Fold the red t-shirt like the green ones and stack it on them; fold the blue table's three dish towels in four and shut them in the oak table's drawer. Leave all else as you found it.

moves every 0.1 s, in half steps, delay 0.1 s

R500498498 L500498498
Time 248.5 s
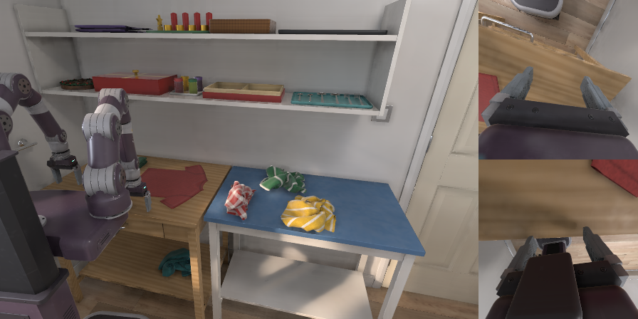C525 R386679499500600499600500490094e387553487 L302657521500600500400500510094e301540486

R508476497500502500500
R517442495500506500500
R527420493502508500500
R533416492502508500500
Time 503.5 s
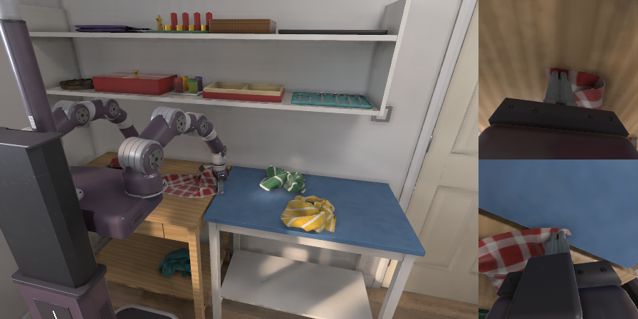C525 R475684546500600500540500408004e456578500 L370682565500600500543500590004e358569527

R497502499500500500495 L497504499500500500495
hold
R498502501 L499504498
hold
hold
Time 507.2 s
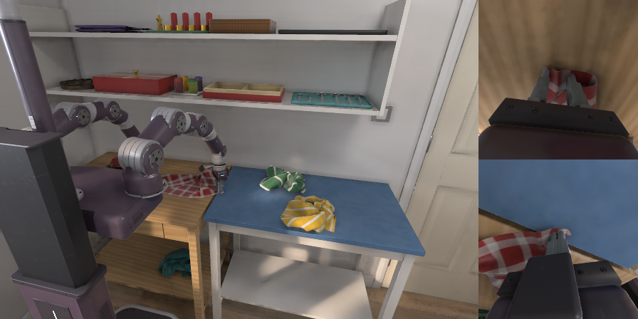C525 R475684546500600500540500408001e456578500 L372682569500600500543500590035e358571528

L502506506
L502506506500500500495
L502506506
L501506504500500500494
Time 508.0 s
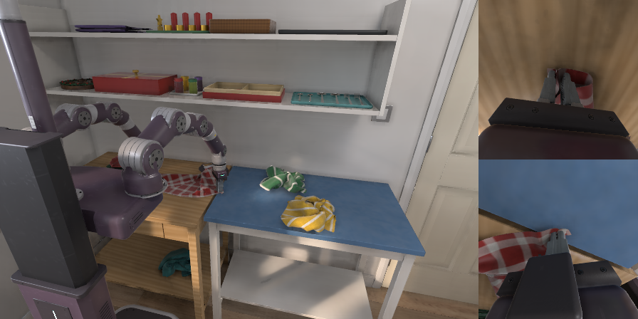C525 R475684546500600500540500408001e456578500 L373682571500600500543500590016e359573528

hold
L500506500500500500497
L500506500
L500506500500500500497
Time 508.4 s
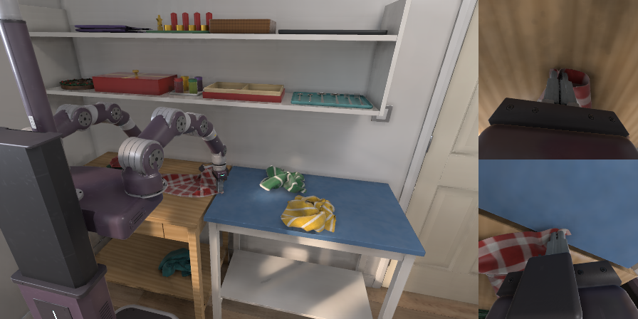C525 R475684546500600500540500408001e456578500 L374682572500600500543500590007e359574528

hold
hold
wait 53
R499474498500506500500 L495482497
R499448496500514500500 L489458497500496500500
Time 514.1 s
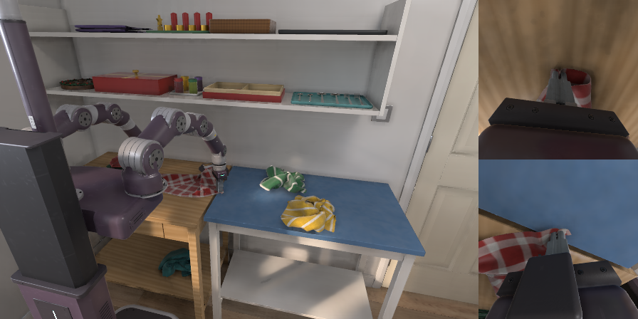C525 R475684546500600500540500408001e456578500 L374682572500600500543500590003e359574528

R499434492500516500500 L484442495
R498436486500516500500 L482440491500496500500
R496438487502518499500 L480442490502494499500
R493442485504518499500 L479446488502494499500
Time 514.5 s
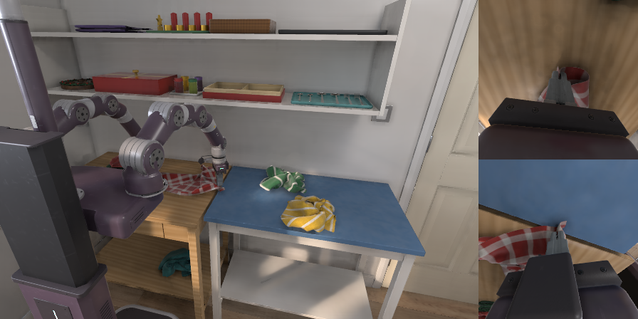C525 R475672545500600500530500405001e455566498 L371672571500600501541500591003e357563527

R493444483504518499500 L476446484504494499500
R491448480503516501500 L475448481504494499500
R488448475504516501500 L472448477504494499500
R486450471504518499500 L471448476504496499500
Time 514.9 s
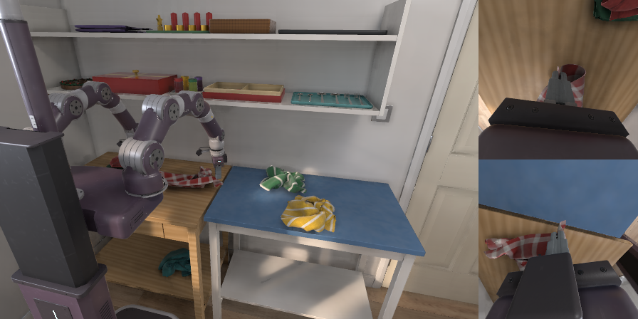C525 R474662542501600503519503402001e453554493 L367662569501600503537497593003e353551523

R486450471504518499500 L470450472504496499500
R486450469504516499500 L470450472502494499500
R485450467504516499500 L470450472502494499500
R483450468503518501500 L472450471504494499500
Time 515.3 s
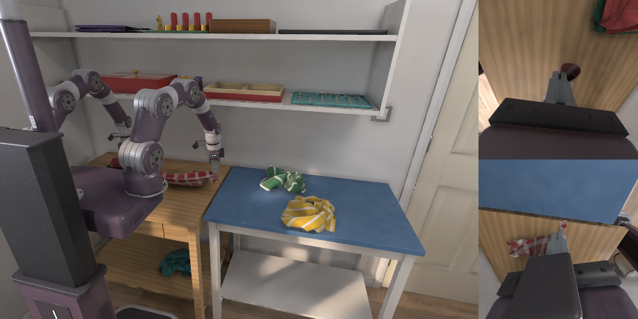C525 R471650536503600507505507400001e450542486 L360650563502600507533493594003e349539517

R486450469503518501500 L474450471504494499500
R488450468504516501500 L478450469504494499500
R488450468504512499500 L480450471504496501500
R486450469504508499500 L480448471
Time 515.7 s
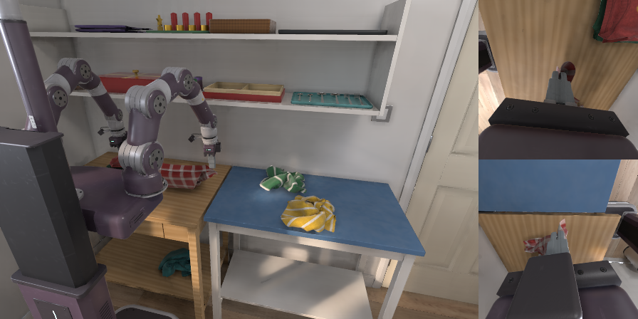C525 R469641530504599509493510401001e446532478 L355641557502599510529490595003e345528508

R486450469504506499500 L478448471502498499500
R486450469504506499500 L478450471504498499500
R487448466504506499500 L480450469504498501500
R487448466504506501500 L481448468504498501500
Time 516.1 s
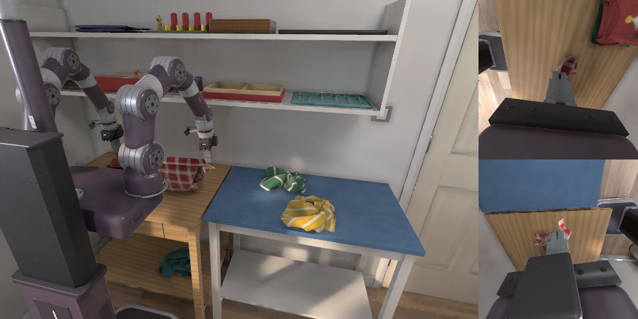C525 R465629523506599513487514402001e442524468 L350629550503599514527486595003e341519499

R487450466503506501500 L481448468504496501500
R487450464502506499500 L481448468
R488448464504506499500e479462454 L483448468502498499500e493486471
R488448464504506499500e482460455 L483448466504498499500e487474439
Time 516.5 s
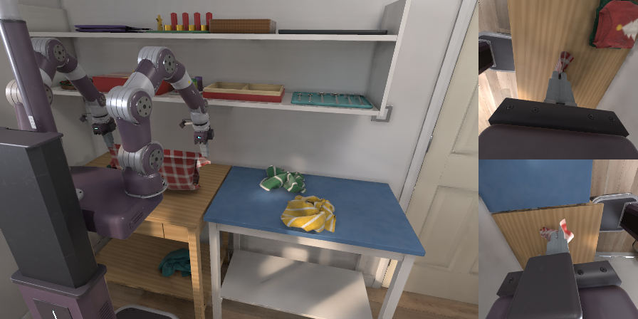C525 R463618516507599516482517403001e437516457 L346618543502599517525483595003e339512486

R490448463504506499500 L484448463506498500500
R490450461504506499500 L486448462504498501500
R491448459504504499500 L488446462503498501500
R491448459 L490448461503498501500
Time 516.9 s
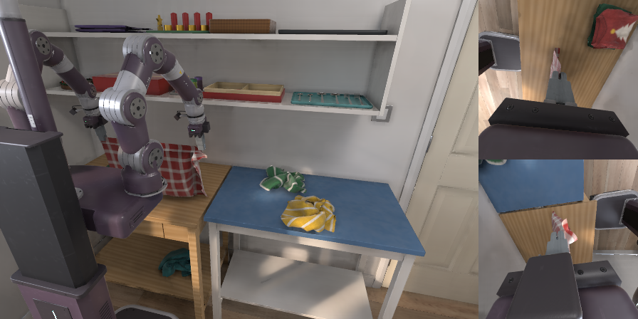C525 R460607508508598519478521405001e432509446 L343607536503598521524479595003e336506472

R491448459501500497500e486494469 L489448459503500501500e493476437
R491448459 L487448460503500501500e493478437
R490448457501500497500 L487450460e493488433
R491452459501500497500 L489452459501500502500
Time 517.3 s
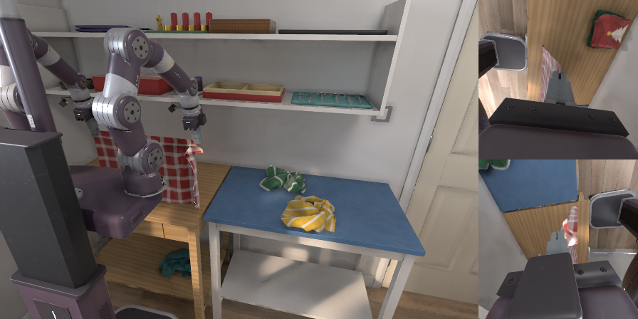C525 R458596499509597521478523405001e427505433 L341596527502597523523477594003e335502457

R496470474 L492468473
L497488490500500500500
hold
R503500503499500498500 L500500506
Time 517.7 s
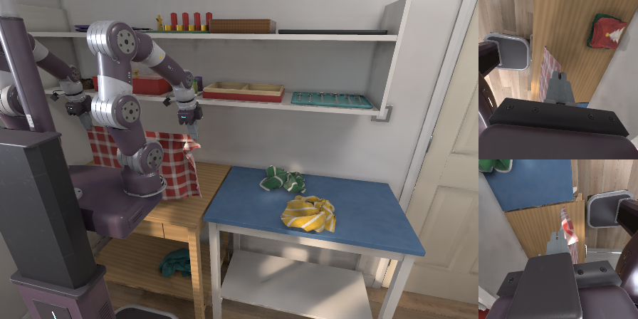C525 R457590493510597522478524405001e423502426 L340590521502597524523476594003e334501448

hold
hold
hold
hold
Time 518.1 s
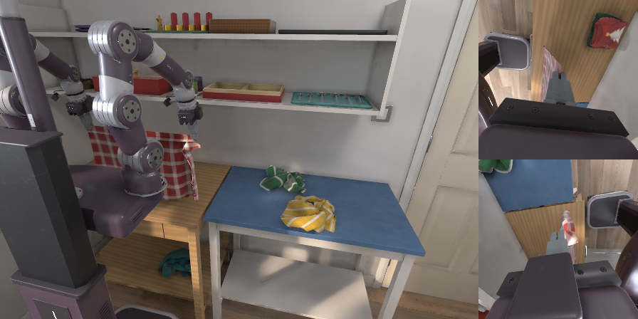C525 R457590494511597522478524405001e423502426 L340590522502597524523476594003e334501448

hold
hold
hold
hold
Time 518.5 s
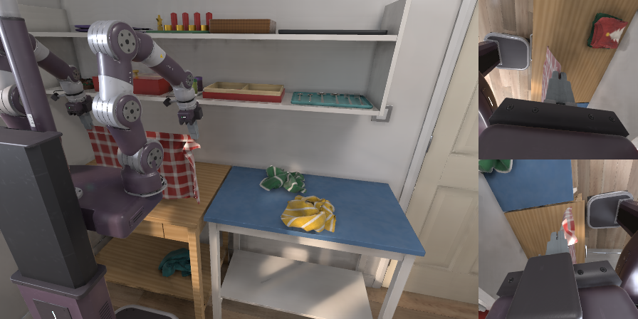C525 R457590493510597522478524405001e423502426 L340590522502597524523476594003e334501448

hold
hold
hold
hold
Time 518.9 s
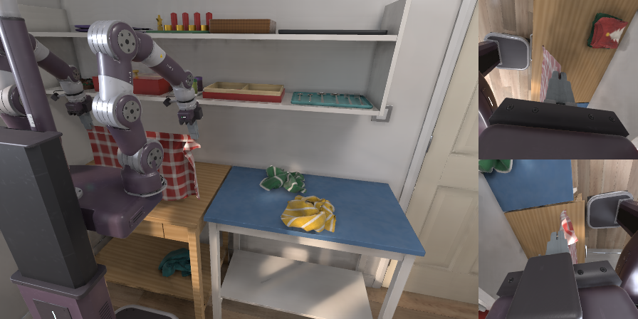C525 R457590493510597522478524405001e423502426 L340590522502597524523476594003e334501448

hold
hold
hold
hold
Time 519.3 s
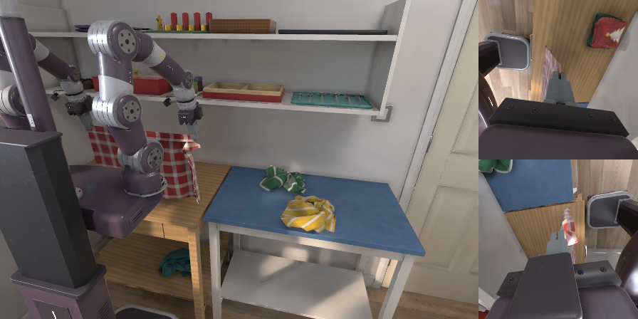C525 R457590493510597522478524405001e423502426 L340590522502597524523476594003e334501448

hold
hold
hold
hold
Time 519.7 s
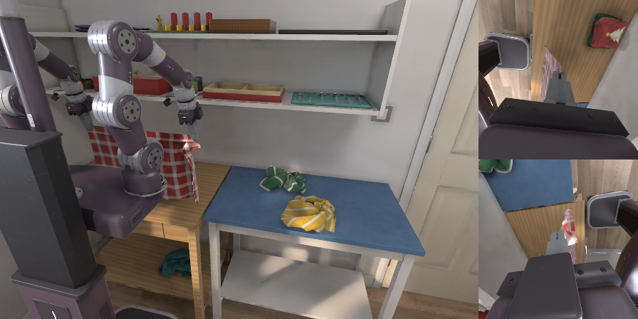C525 R457590493510597522478524405001e423502426 L340590522502597524523476594003e334501448

hold
hold
hold
hold
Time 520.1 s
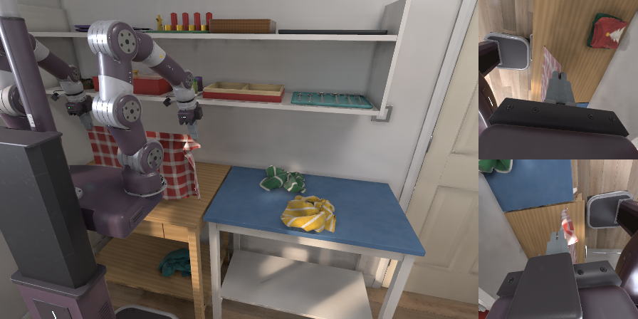C525 R457590493510597522478524405001e423502426 L340590522502597524523476594003e334501448

hold
hold
hold
hold
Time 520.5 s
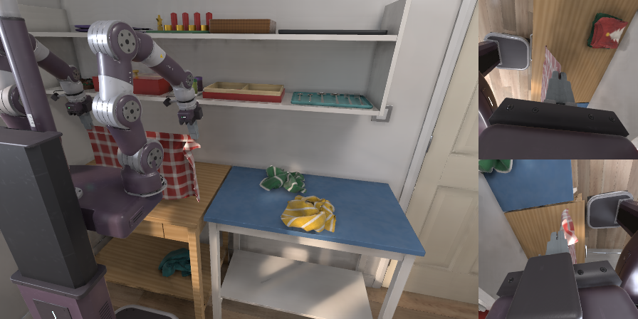C525 R457590493510597522478524405001e423502426 L340590522502597524523476594003e334501448

hold
hold
hold
hold
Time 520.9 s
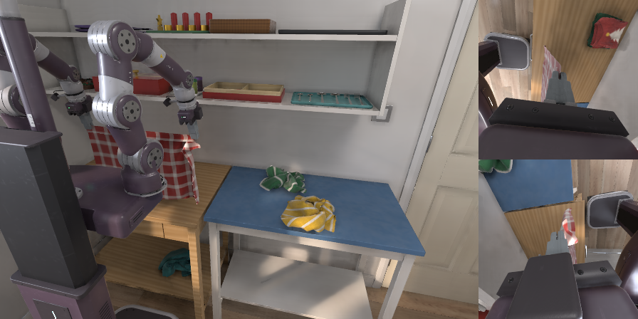C525 R457590493510597522478524405001e423502426 L340590522502597524523476594003e334501448

hold
hold
hold
hold
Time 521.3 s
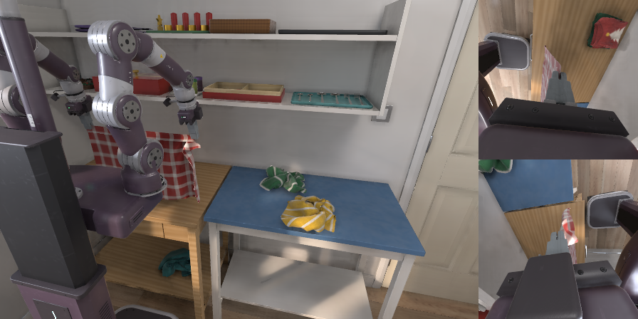C525 R457590493510597522478524405001e423502426 L340590522502597524523476594003e334501448

hold
hold
hold
R503512503 L499518503
R504528505e510494520 L499536504
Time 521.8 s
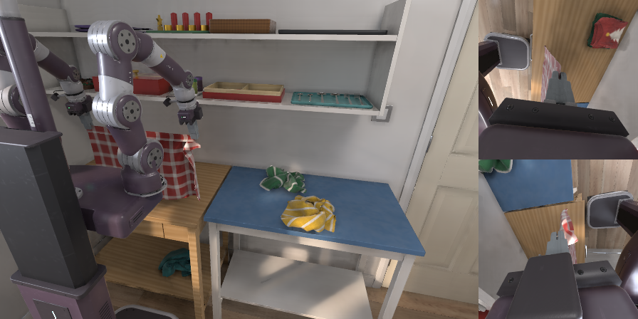C525 R457590493510597522478524405001e423502426 L340590522502597524523476594003e334501448

R502534508e515490527 L501542508e502498520
R503534510e515494527 L502542512e503502537
R503534510e515500529 L502542512e503502541
R504534511e516502531 L502540512e503502543
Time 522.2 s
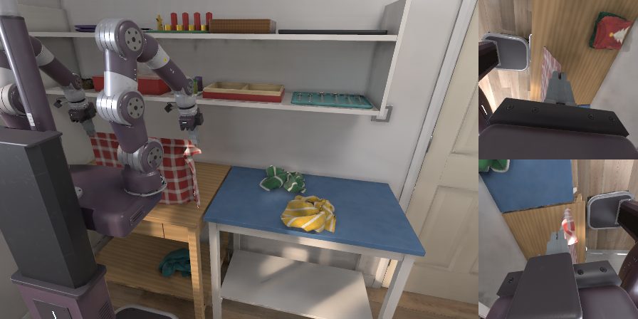C525 R457596494510597521478523405001e425501431 L340597523502597524523476594003e334502454

R505534515e517504534 L503540516e503504543
R506534519502500499500e518506538 L504540520502500499500e504508547
R508536525e522508543 L506538525e506510551
R510536530e523510547 L508536531e505512555
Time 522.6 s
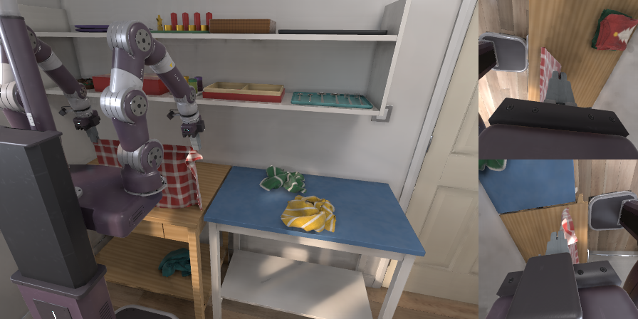C525 R458604498510597521478523405001e429502439 L341607526502597524523476594003e335503464

R511536534502500499500e525512551 L507538536502500499500e506514559
R510536539e525514553 L508538539
R511536541504500499500 L509536541
R511534541 L509534541504500499500
